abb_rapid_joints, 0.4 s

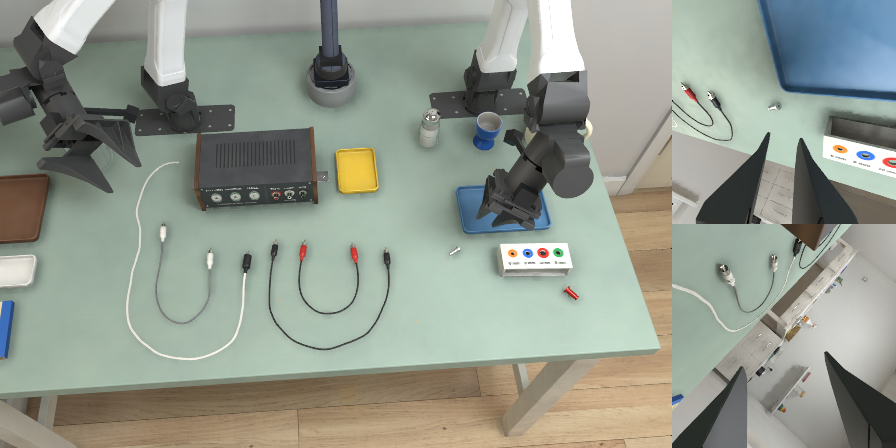R joints -57 -17 136 52 19 -40, 283 -367 130, 82 47 -32, -19 76 62, 75. L joints -1 2 116 41 64 -16, 376 243 75, 33 -44 -84, 39 87 -30, 27. Camera 926 -44 998, -51 3 -86, 7 100 -1
T_ROB_R: MoveAbsJ [-57.5,-16.9,136.1,52.2,19.1,-39.9], vmax, fine, tool0;
T_ROB_R: g_MoveTo 75.0;
T_ROB_L: MoveAbsJ [-1.5,1.7,116.2,41.4,63.6,-16.1], vmax, fine, tool0;
T_ROB_L: g_MoveTo 27.1;

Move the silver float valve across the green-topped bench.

T_ROB_L: MoveAbsJ [2.2,3.4,115.2,42.1,64.9,-29.9], vmax, fine, tool0;
